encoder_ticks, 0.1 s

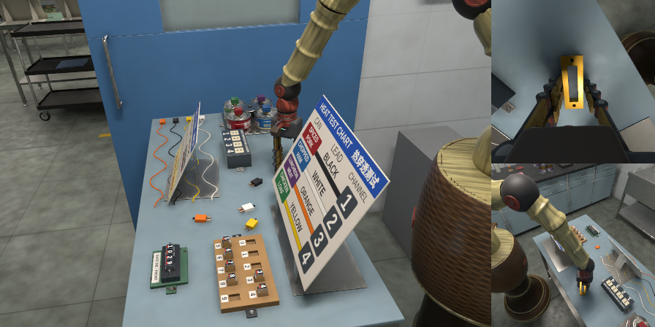R joints 16 40 27 84 1 29 78, 614 -169 877, 0 1 -100, -100 8 0, 37. Torso joints 351. Base. Camera 274 880 1566, 36 -77 -52, -91 -40 -4
2235,2505,2357,3003,2058,2373,2931,37,351,0,0,2048

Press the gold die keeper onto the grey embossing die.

2232,2490,2351,3008,2058,2389,2928,26,351,0,0,2048
